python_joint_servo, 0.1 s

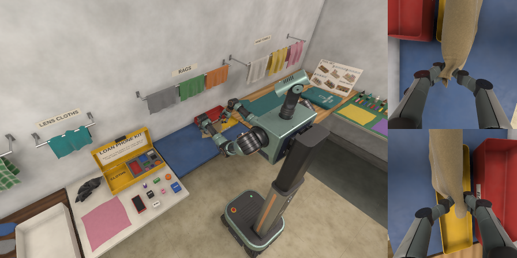R joints 32 -10 70 5 -88 4, 635 -105 883, 23 25 -94, 97 -2 24, 3, tips 0 -3 145, 12 12 150, -12 23 145. L joints 31 -10 73 4 -88 8, 632 100 882, 25 -24 -94, -97 -9 -24, 5, tips 0 6 144, 12 -10 150, -12 -23 144. Torso joints 764. Base. Camera -342 844 2072, 61 -40 -69, -57 -82 -3
right.servo_j([0.566, -0.166, 1.230, 0.091, -1.541, 0.067])
right.gripper.move(0.003)
right.move_thumb(0.000, -0.003, 0.145)
right.move_index(0.012, 0.012, 0.150)
right.move_middle(-0.012, 0.023, 0.145)
left.servo_j([0.537, -0.182, 1.268, 0.071, -1.531, 0.143])
left.gripper.move(0.005)
left.move_thumb(0.000, 0.006, 0.144)
left.move_index(0.012, -0.010, 0.150)
left.move_middle(-0.012, -0.023, 0.144)
torso.move(0.764)
base.move(0.000, 0.000, 0.000)

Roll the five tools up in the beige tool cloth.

right.servo_j([0.565, -0.166, 1.232, 0.091, -1.542, 0.066])
right.gripper.move(0.000)
right.move_thumb(0.000, 0.008, 0.140)
right.move_index(0.012, -0.008, 0.142)
left.servo_j([0.536, -0.182, 1.271, 0.071, -1.532, 0.142])
left.gripper.move(0.000)
left.move_thumb(0.000, -0.013, 0.134)
left.move_index(0.012, 0.017, 0.137)
left.move_middle(-0.012, -0.018, 0.143)
base.move(0.001, -0.004, -0.001)
